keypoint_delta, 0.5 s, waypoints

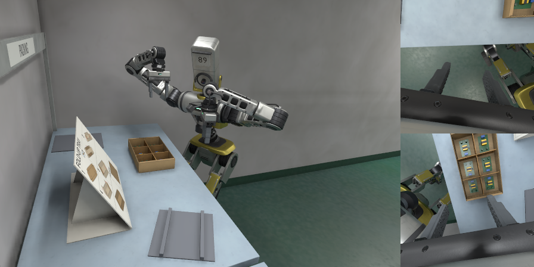R -188 299 1262, 7 99 -15, -91 0 -42, 70. L 62 404 997, 0 100 0, -15 0 99, 60. Base. Camera 615, 3 36 93, 100 -9 0

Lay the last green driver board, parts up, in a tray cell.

R508484507500500503500501503 L500500500499500499499500499 B500500500
